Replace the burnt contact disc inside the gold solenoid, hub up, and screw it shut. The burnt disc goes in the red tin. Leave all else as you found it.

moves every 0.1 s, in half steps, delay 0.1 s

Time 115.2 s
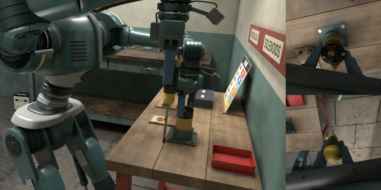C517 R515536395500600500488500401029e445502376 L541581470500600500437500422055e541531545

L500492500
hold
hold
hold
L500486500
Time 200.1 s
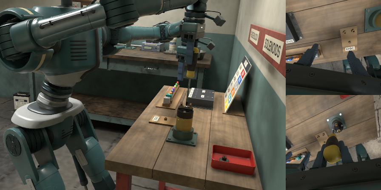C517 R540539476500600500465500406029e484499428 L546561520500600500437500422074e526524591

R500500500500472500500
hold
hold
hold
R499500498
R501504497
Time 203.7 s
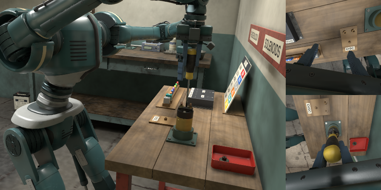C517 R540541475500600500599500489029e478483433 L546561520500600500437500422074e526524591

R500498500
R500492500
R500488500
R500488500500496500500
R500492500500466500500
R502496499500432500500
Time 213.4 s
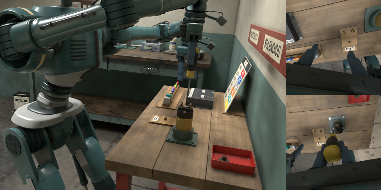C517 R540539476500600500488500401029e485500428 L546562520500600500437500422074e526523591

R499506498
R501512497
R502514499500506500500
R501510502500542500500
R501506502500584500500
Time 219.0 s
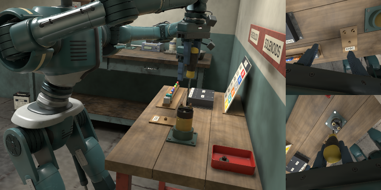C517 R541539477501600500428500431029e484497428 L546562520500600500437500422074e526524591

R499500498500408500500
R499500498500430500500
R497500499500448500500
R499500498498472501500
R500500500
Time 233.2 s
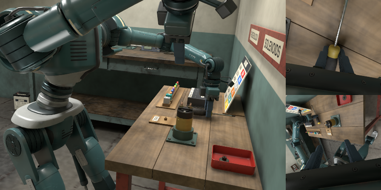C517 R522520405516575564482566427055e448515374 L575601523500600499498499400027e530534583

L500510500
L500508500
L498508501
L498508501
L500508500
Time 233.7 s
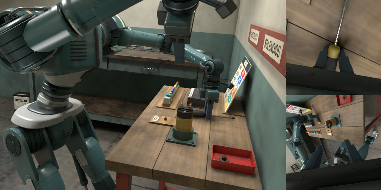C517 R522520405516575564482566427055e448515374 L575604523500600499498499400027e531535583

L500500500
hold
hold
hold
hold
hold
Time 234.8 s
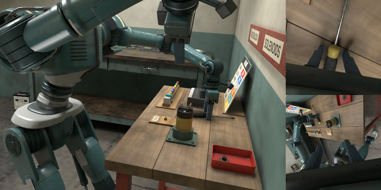C517 R522520405516575564482566427055e448515374 L575604523500600499498499400048e531535583

L500482500
L500464500
L500442500
L502424499
L502410499
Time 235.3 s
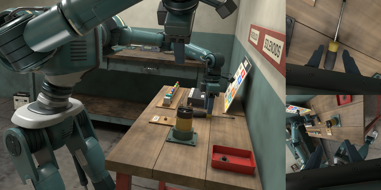C517 R522520405516575564482566427055e448515374 L574595523501600499497499400048e530532584

L500406500
L500408500
L502414499
L502430499
L500446500
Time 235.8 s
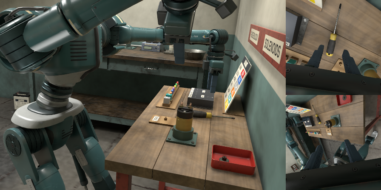C517 R522520405516575564482566427055e448515374 L574571523501600499497499400048e530526584

L500462500
L500476500
L500490500
hold
hold
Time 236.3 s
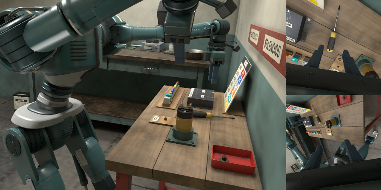C517 R522520405516575564482566427055e448515374 L574564523500600499497499400048e531523584

hold
hold
hold
hold
hold
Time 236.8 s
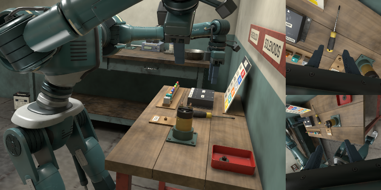C517 R522520405516575564482566427055e448515374 L574564523500600499497499400048e531523584

hold
hold
hold
hold
hold
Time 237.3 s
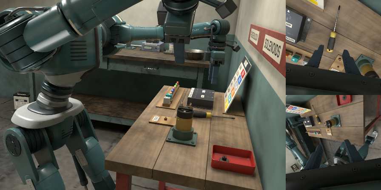C517 R522520405516575564482566427055e448515374 L574564523500600499497499400048e531523584

done
